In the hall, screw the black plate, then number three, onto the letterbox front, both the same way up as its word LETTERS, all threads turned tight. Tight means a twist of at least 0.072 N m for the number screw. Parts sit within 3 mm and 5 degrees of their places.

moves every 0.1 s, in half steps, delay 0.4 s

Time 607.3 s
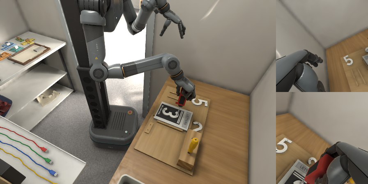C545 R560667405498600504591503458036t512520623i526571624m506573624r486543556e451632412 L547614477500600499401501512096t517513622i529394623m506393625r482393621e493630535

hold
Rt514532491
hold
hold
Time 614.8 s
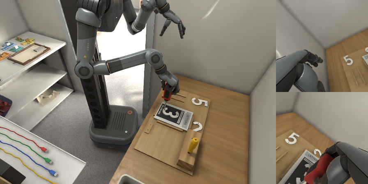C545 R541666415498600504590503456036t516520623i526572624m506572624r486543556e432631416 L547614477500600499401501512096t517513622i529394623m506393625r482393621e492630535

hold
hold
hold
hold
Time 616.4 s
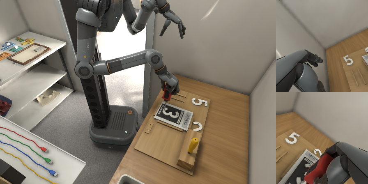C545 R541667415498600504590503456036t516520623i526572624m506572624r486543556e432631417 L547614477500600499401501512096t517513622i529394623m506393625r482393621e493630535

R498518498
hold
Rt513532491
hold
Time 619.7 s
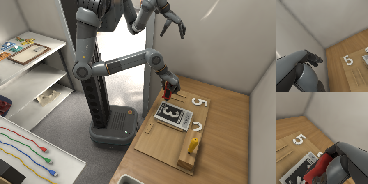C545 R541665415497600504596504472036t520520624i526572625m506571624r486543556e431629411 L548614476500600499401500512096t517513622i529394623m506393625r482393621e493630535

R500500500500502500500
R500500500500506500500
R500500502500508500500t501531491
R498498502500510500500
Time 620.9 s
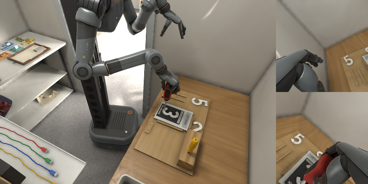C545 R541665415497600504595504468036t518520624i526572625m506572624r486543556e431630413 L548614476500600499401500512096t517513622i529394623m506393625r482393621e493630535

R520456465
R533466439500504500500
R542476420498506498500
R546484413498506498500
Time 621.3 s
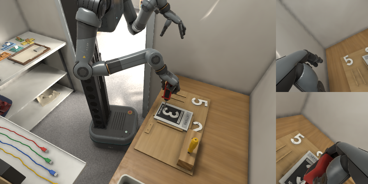C545 R542662414497600504594504467036t517520624i526572625m506572625r486543556e432630412 L548614476500600499401500512096t517513622i529394623m506393625r482393621e493630535

R546484411498506498500
R546484411498506498500e545484463
R545484415498504498500
R545484415498504498500
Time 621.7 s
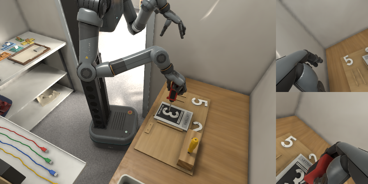C545 R548657403498600504593504464036t516520623i526572625m506572625r486543556e439629408 L548614476500600499401500512096t517513622i529394623m506393625r482393621e493630535

R543488418500504498500
R537494425500504498500
R534498435
R530500442
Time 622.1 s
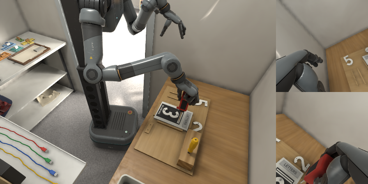C545 R559654381499600503592502461036t516520623i526572625m506572625r486543556e452625399 L548614476500600499401500512096t517513622i529394623m506393625r482393621e493630535

R524500454
R518500467
R509500481
hold
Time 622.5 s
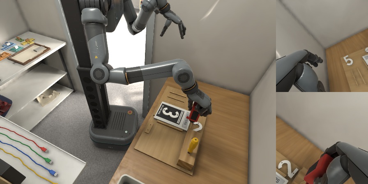C545 R568654366499600504591502459036t516520623i526572625m506572625r486543556e461621394 L548615476500600499401500512096t517513622i529394623m506393625r482393621e493630535

hold
hold
hold
hold
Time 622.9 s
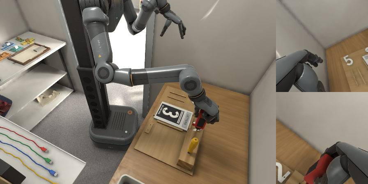C545 R571654359500600504591502459036t516520623i526572625m506572625r486543556e464619393 L548615476500600499401500512096t517513622i529394623m506393625r482393621e493630535

R500496502
hold
hold
R498498502
hold
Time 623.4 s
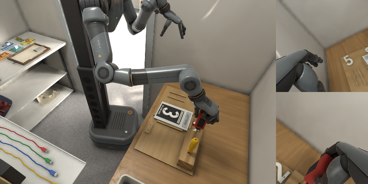C545 R571654359500600504591502459036t516520623i526572625m506572625r486543556e464619393 L548615476500600499401500512096t517513622i529394623m506393625r482393621e493630535

hold
R500506500
R500516500
R500522502
R500524500
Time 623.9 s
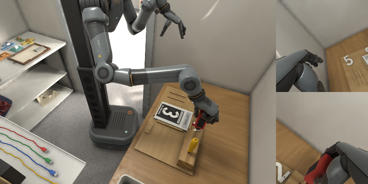C545 R571654359500600504591502459036t516520623i526572625m506572625r486543556e464619393 L548614476500600499401500512096t517513622i529394623m506393625r482393621e493630535

R498532500
R498542500
R498548500t504531491m500484494
R500546500
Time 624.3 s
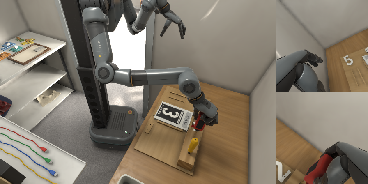C545 R571659359500600504591502459036t516520623i526572625m506572625r486543556e464620394 L548615476500600499401500512096t517513622i529394623m506393625r482393621e493630535

R500536500
R500524500
R500510500
hold
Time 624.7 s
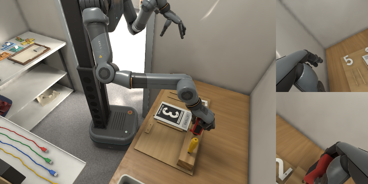C545 R571670359500600504591502459036t516520623i526572625m506572625r486543556e464622396 L548614476500600499401500512096t517513622i529394623m506393625r482393621e493630535

hold
hold
hold
hold
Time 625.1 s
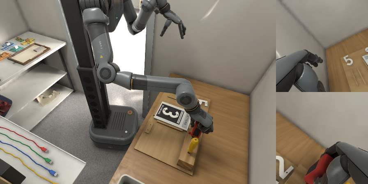C545 R571673359500600504591502459036t516520623i526572625m506572625r486543556e464622397 L548614476500600499401500512096t517513622i529394623m506393625r482393621e493630535

R500496500
hold
hold
Rt502516497i499492499m500492498
Rt500500501i500499500m500499500
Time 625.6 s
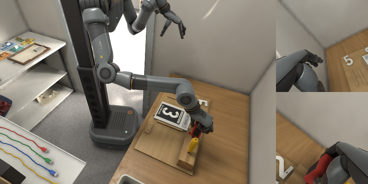C545 R571673359500600504591502459036t516520623i526572625m506572625r486543556e464622397 L548615476500600499401500512096t517513622i529394623m506393625r482393621e493630535

R500494500t500499500i500501500m500501500
R500492500t500499500i500502500m500502500
R500486502t500500499i500503500m500502500
R500476502t500499500i500503500m500503500
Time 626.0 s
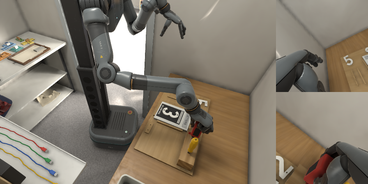C545 R571673359500600504591502459037t516519624i526572625m506572625r486543556e465622397 L548614476500600499401500512096t517513622i529394623m506393625r482393621e493630535

R498460502t501493500i501508500m500508500r500498504
R498446502t501489500i501512500m500512500r500497506
R498438502t501485500i502516500m500516500r500498507
R497438506t500486500i501515500m500515500r500499506
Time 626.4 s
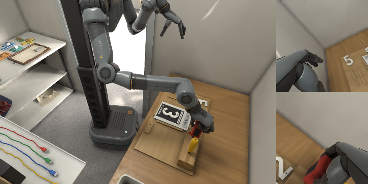C545 R571671359500600503591501459041t516516624i526574625m506574625r486543556e464622397 L548614476500600499401500512096t517513622i529394623m506393625r482393621e493630535

R483448517r500500504
R466464531m500505499r500500503
R452482542
R449492546
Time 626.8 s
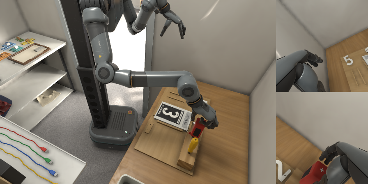C545 R571659359500600503591501459069t517504624i527590625m506589625r487540563e464620394 L548614476500600499401500512096t517513622i529394623m506393625r482393621e493630535

R457496539
R469498529500500502500
R483500515
hold
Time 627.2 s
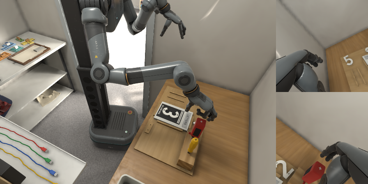C545 R563652366500600503591501459083t516497624i528596625m506597624r487540566e454623395 L548615476500600499401500512096t517513622i529394623m506393625r482393621e493630535

hold
hold
hold
hold
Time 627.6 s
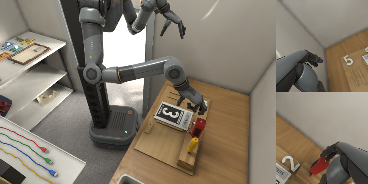C545 R557652372500600503591502459083t516497624i528596625m506597624r487540566e450624397 L547614476500600499401500512096t517513622i529394623m506393625r482393621e493630535

hold
hold
hold
hold
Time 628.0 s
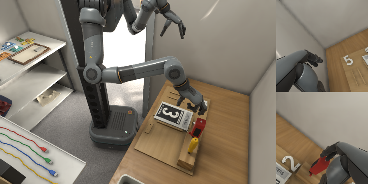C545 R557652371499600503591502459083t516497624i528596625m506597624r487540566e450624397 L548614476500600499401500512096t517513622i529394623m506393625r482393621e493630535

hold
hold
hold
hold
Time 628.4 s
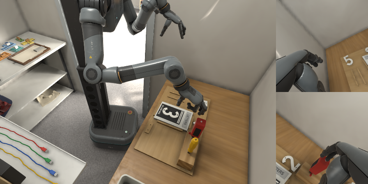C545 R557652371499600503591502459083t516497624i528596625m506597624r487540566e450624397 L548614476500600499401500512096t517513622i529394623m506393625r482393621e493630535

hold
hold
hold
hold
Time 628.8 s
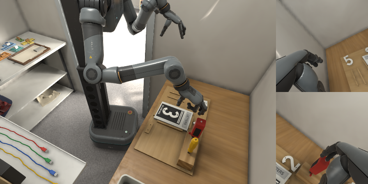C545 R557652371499600503591502459083t516497624i528596625m506597624r487540566e450624397 L548614476500600499401500512096t517513622i529394623m506393625r482393621e493630535

done
